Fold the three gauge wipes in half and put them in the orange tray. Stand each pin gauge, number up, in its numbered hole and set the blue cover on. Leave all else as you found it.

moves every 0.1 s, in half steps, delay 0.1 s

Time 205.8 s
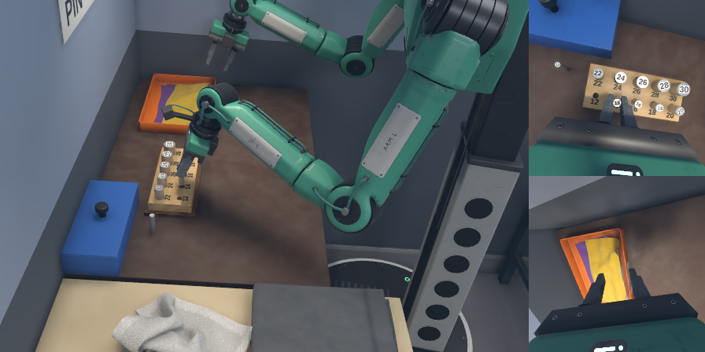C536 R482694651469595500595531500045e587673641 L469705525462593500500500600013e564676472

L502506498
L502506498
L502506500
L502506500
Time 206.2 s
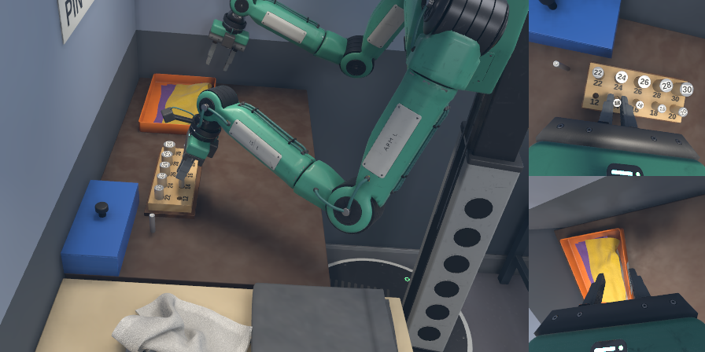C536 R482694651469595500595531500045e587673641 L469707525462593500500500600013e564676472

L502508500
L502510498
L502510498
L502510498
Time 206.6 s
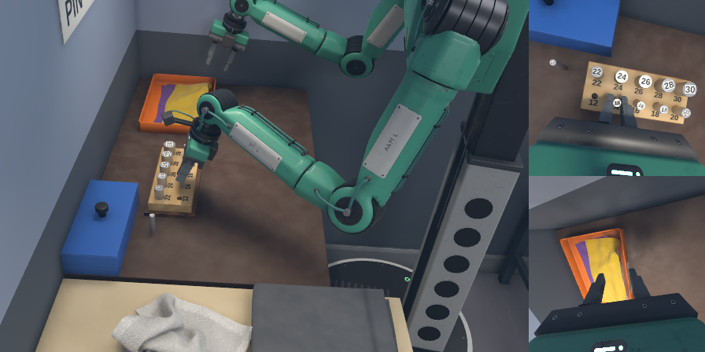C536 R482694651469595500595531500045e587673641 L469709525462593500500500600013e565676472

L502510498
L500508498
L500504498
L502502498
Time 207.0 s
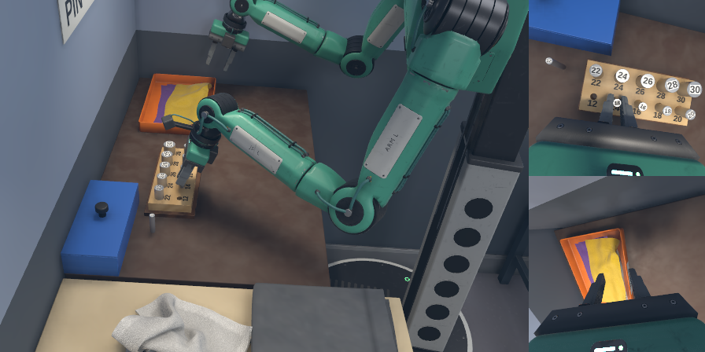C536 R482694651469595500595531500045e587673641 L469711525462593500500500600013e565677473

L502502498
L502502498
L502502498
L502502498
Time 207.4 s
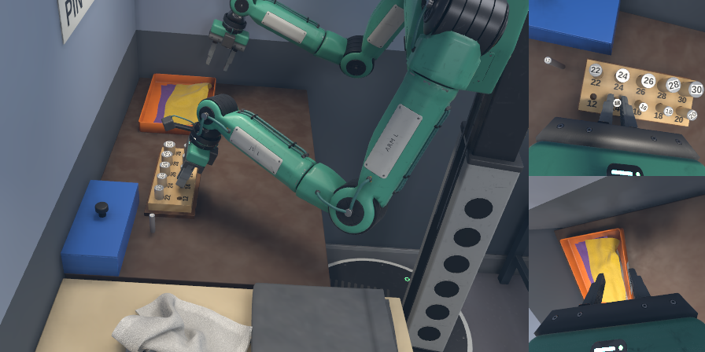C536 R482694651469595500595531500045e587673641 L469712525462592500500500600013e565677473

L500502498
L500504498
L502498498
hold
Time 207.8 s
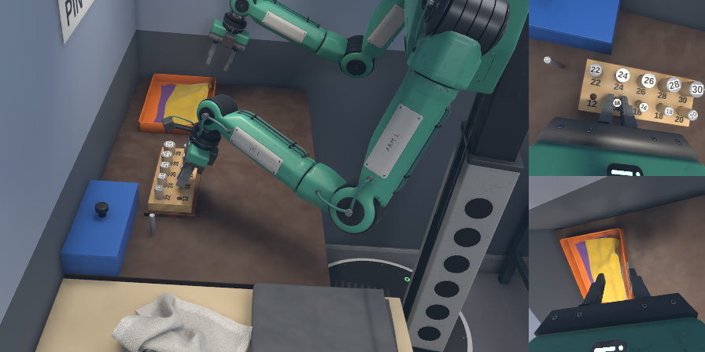C536 R482694651469595500595531500045e587673641 L469712525462592500500500600013e565677473

L500498498
hold
hold
hold
L500498498500500500510
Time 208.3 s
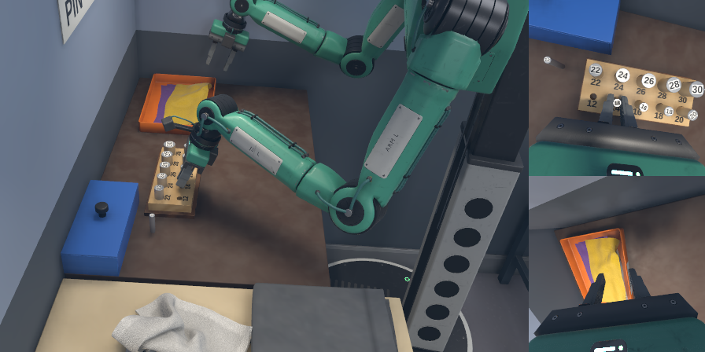C536 R482694651469595500595531500045e587673641 L469712525462593500500500600013e565677473

L500498498500500500507
hold
hold
hold
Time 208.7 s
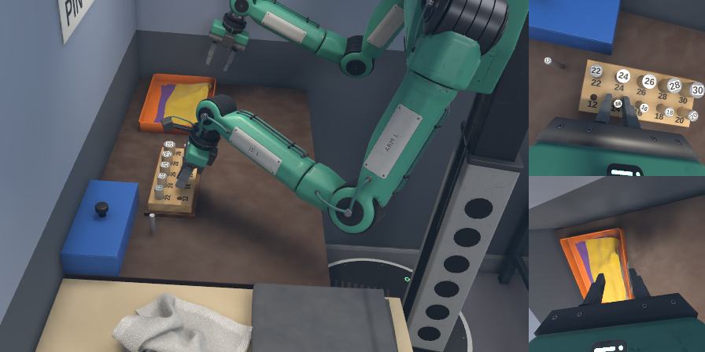C536 R482694651469595500595531500045e587673641 L469712525462593500500500600020e565677473

hold
L504492500
L504484500
L504474500
L500466498
L496462483
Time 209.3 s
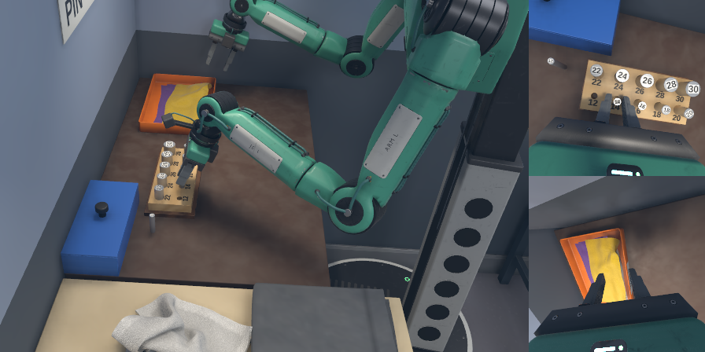C536 R482694651469595500595531500045e587673641 L469708525462593500500500600020e564676473

L490466465
L485480454
L481492448500500500503
L480498444
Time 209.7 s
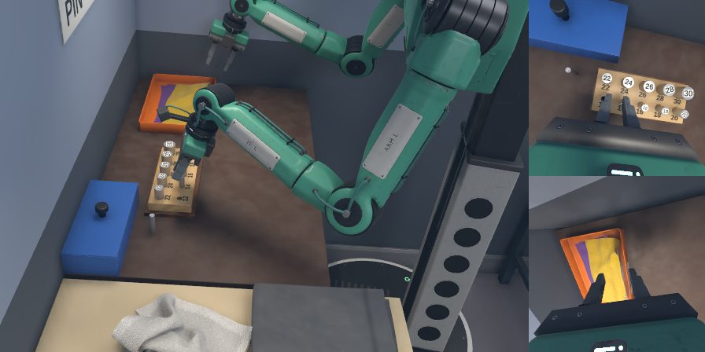C536 R482694651469595500595531500045e587673641 L467703519462593500500500600020e563675469

L478498439
L478498439
L478498441500500500503
L479498446
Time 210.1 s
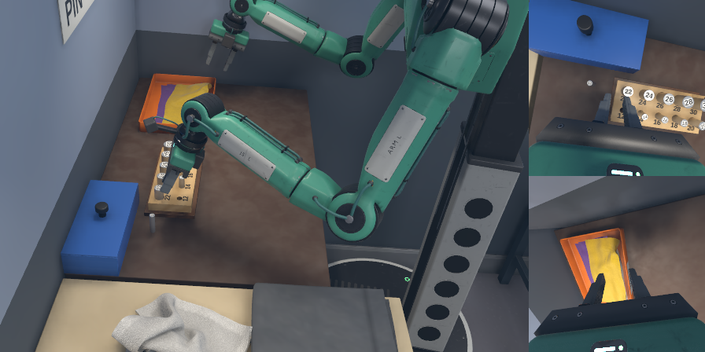C536 R482694651469595500595531500045e587673641 L461703505462593500500500600026e562672461

L481500450
L486510458
L491520469
L494518479
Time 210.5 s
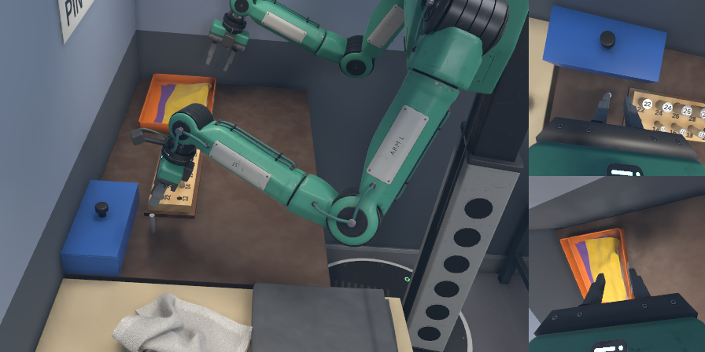C536 R482694651469595500595531500045e587673641 L458704495463593500500500600026e561671457

L497510488
L500504496
hold
hold
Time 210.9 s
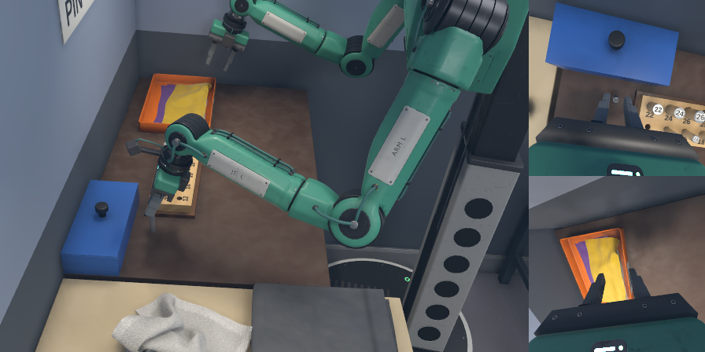C536 R482694651469595500595531500045e587673641 L457707493463593500500500600026e562671456

L502498500
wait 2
L502502500
L502506500
L502510500
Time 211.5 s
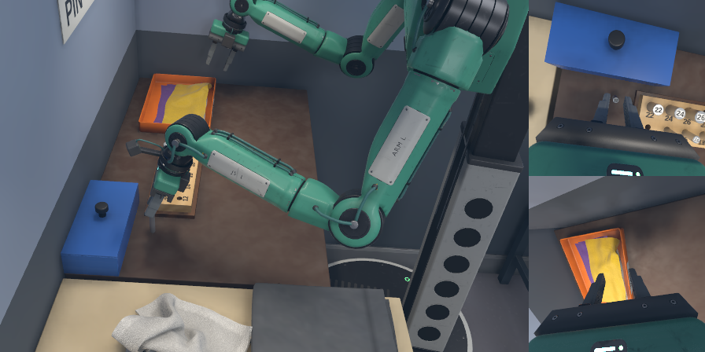C536 R482694651469595500595531500045e587673641 L457708493463593500500500600026e562671456

L500514500500502500503
L502518500
L502518500
L502518500
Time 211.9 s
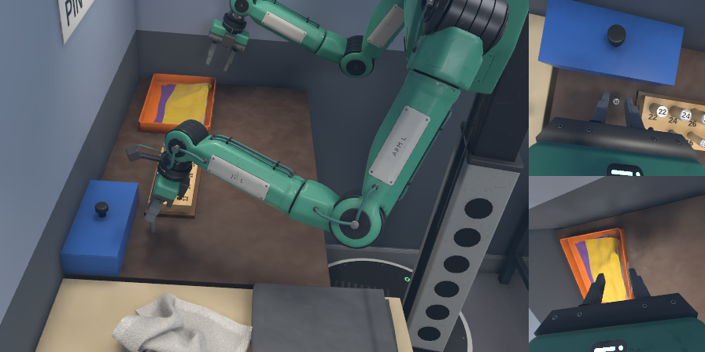C536 R482694651469595500595531500045e587673641 L456712493463593500500500600029e562671457

L502516498
L502512498
L502508500
hold
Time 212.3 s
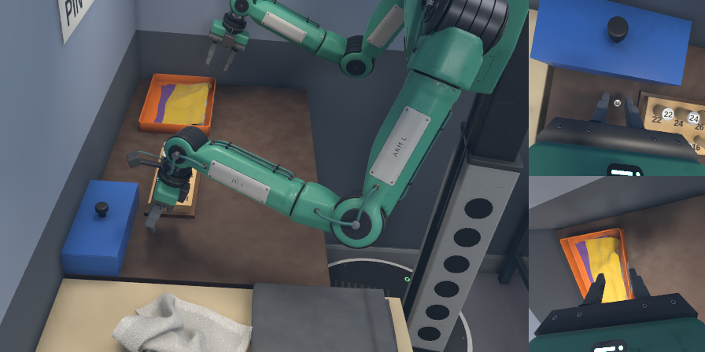C536 R482694651469595500595531500045e587673641 L456715493463593500500500600029e563672457

hold
L502498500500500500471
hold
hold
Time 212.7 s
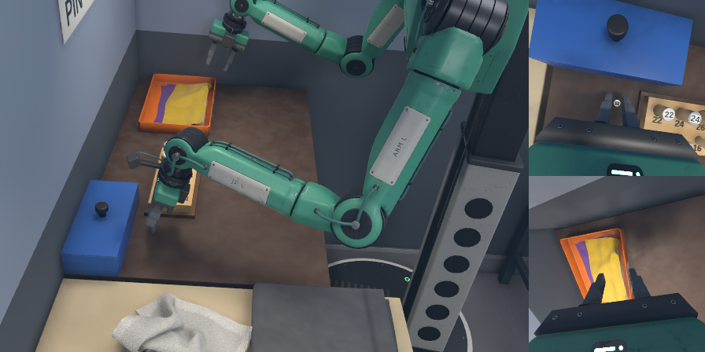C536 R482694651469595500595531500045e587673641 L457715493463593500500500600011e563672457

hold
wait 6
L502494502
L502490502
L502482500
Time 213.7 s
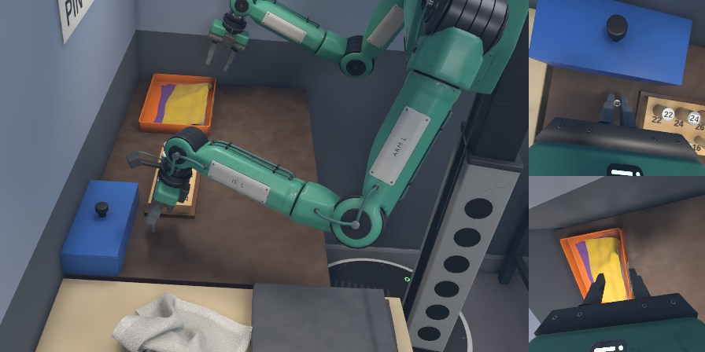C536 R482694651469595500595531500045e587673641 L457714493463593500501500600011e563672457

L502476498500498502500
L502466500
L504458502
L506448505
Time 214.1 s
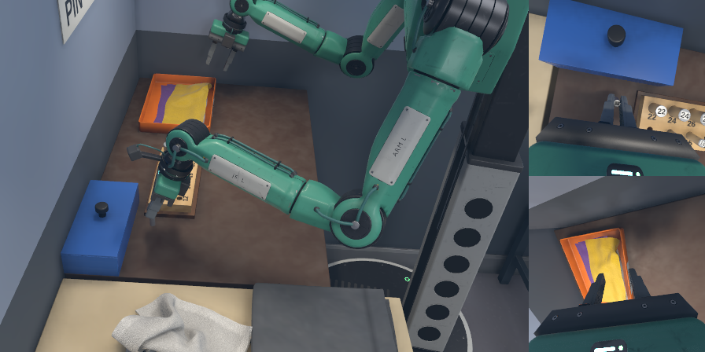C536 R482694651469595500595531500045e587673641 L457708493462592500500500600011e562671457

L507444509
L509454515
L512470519
L519484530
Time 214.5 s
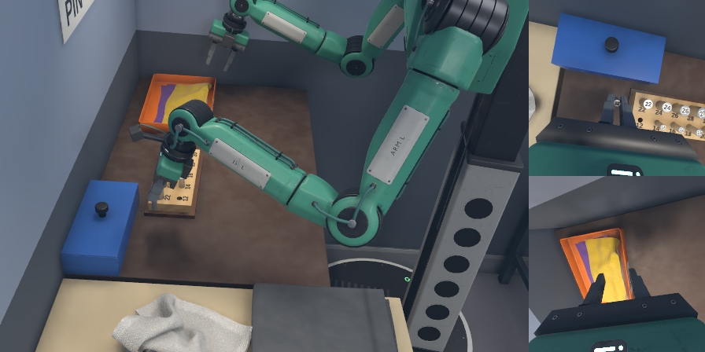C536 R482694651469595500595531500045e587673641 L458699495462593500500500600011e561670456

L526492539
L531496549
L533498552
L531498549
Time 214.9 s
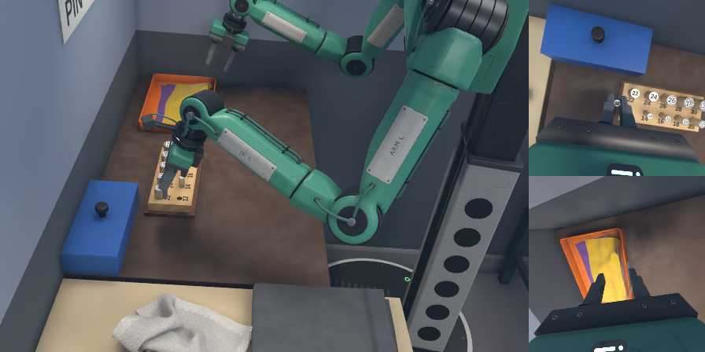C536 R482694651469595500595531500045e587673641 L464698506462592500500500600011e562673461

L526500541
L521508530
L514518520
L509526513
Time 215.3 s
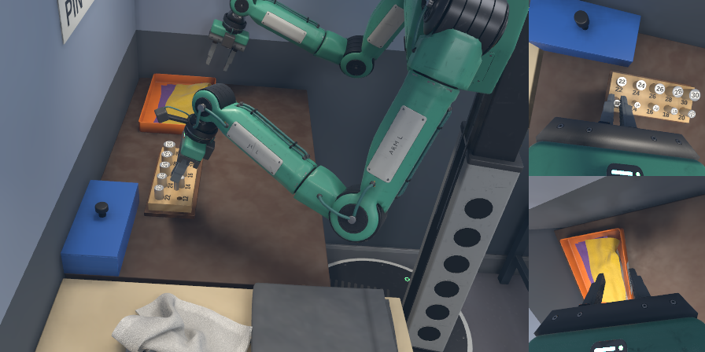C536 R482694651469595500595531500045e587673641 L468700513462593500500500600011e565675465

L505526509
L504518504
L504510502
hold
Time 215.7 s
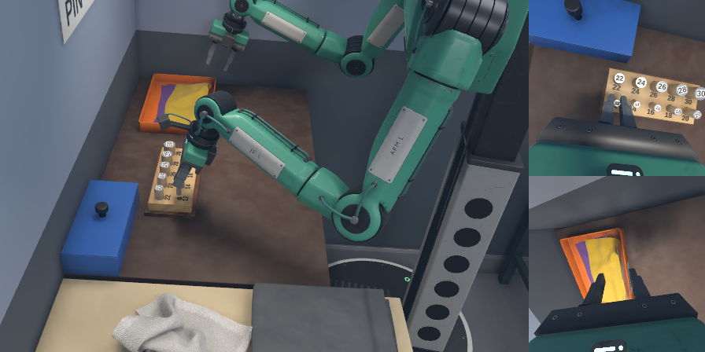C536 R482694651469595500595531500045e587673641 L469704514462593500500500600011e566675466

hold
hold
L502500498e494496495
L504502496
L504504496
